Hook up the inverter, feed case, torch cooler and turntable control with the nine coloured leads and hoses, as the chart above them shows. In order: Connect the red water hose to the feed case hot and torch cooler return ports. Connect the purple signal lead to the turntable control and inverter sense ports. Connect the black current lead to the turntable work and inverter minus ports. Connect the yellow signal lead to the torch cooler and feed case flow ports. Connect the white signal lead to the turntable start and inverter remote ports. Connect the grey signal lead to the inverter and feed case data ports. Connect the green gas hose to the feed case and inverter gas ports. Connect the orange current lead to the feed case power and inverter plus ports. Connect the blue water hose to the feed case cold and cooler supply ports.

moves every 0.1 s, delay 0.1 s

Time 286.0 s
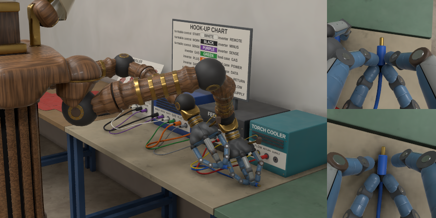C516 R587701709536589471407533485021t500473680i533500681m502514675r486497676e535579647 L554679698547575453488453413014t500520679i518499677m505486676r490503673e452601805

Rm496504502r497504502
hold
Rm497504503r498503503
Rm498505503r498502503
Rr497501503
Rm498505503r496501503
Rm499505503r495500503
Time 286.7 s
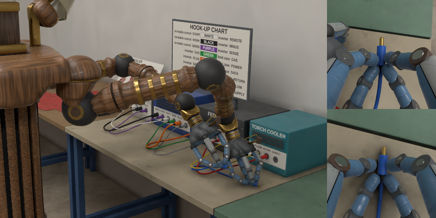C516 R587701709536589471407533485021t500475679i525500679m503516676r486497677e535579647 L554679698547575453488453413014t500520679i518499677m505486676r490503673e452601805

Rt500505500i495500500m496489496r512503494
Rm496485490r515504490
Rm495486491
Rm494490493r512506493
Rt500501500i496500500m492492495r510507494
Rt500502500i495501499
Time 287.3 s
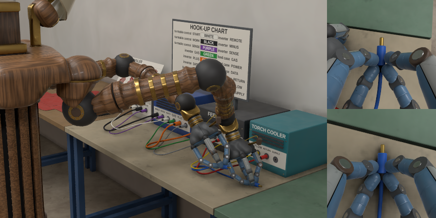C516 R587702708536589470407533485012t500479679i522500679m505511674r489495674e535579647 L554679697547575453488453413014t500520679i518499677m505486676r490503673e452601805

Ri493501499r510507494
hold
hold
hold
Rt500499500i501498499m495487493r514505492
